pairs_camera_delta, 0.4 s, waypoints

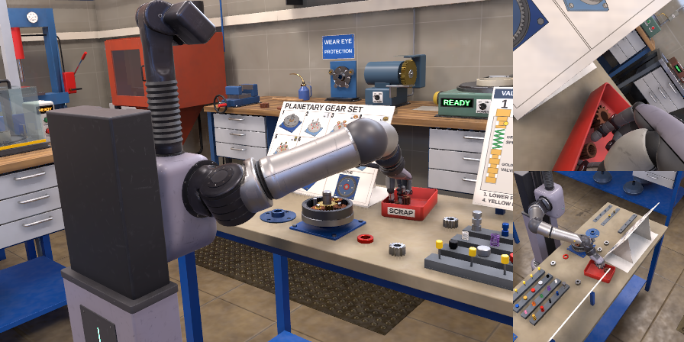R 382 84 1388, 6 97 24, 67 -22 71, 16, tips 13 19 105, 13 60 106, 6 36 62, -8 34 55. Base. Camera 1268, -6 -97 -24

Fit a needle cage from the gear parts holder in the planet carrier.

position x=-6 y=-44 z=-14 thumb thumb_x=+0 thumb_y=+0 thumb_z=+0 middle middle_x=+0 middle_y=+0 middle_z=+0 ring ring_x=+0 ring_y=+0 ring_z=+0 | base forward=+0 left=+0 turn_left=+0.0
